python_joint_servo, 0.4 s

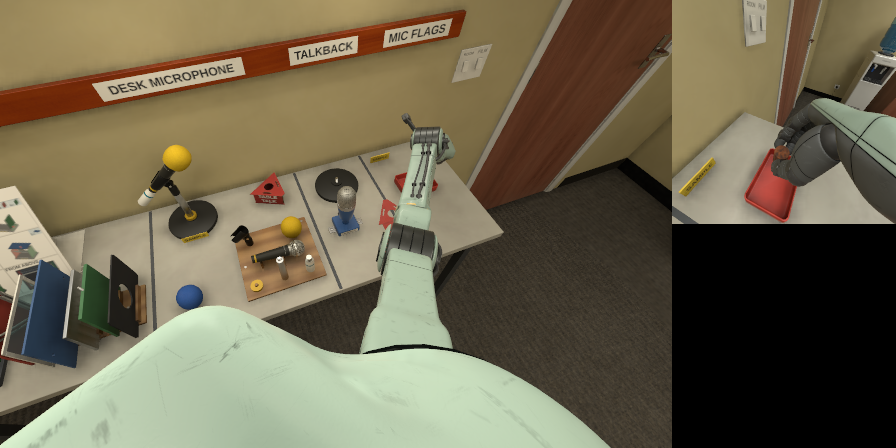R joints -30 48 46 -16 -52 62, 815 404 145, 14 41 -90, 95 -32 0, 18, tips 20 36 148, 31 73 150, 8 73 150, -13 51 68. Torso joints 749. Base. Head 46 55. Camera 80 52 858, 39 41 -82, 72 -69 0
arm.servo_j([-0.517, 0.837, 0.798, -0.274, -0.912, 1.081])
arm.gripper.move(0.018)
arm.move_thumb(0.020, 0.036, 0.148)
arm.move_index(0.031, 0.073, 0.150)
arm.move_middle(0.008, 0.073, 0.150)
arm.move_ring(-0.013, 0.051, 0.068)
torso.move(0.749)
base.move(0.000, 0.000, 0.000)
head.move(0.808, 0.967)

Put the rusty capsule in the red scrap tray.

arm.servo_j([-0.518, 0.836, 0.814, -0.271, -0.927, 1.076])
arm.gripper.move(0.003)
arm.move_thumb(0.021, 0.050, 0.144)
arm.move_index(0.030, 0.066, 0.148)
arm.move_middle(0.007, 0.066, 0.147)
arm.move_ring(-0.013, 0.050, 0.069)
torso.move(0.707)
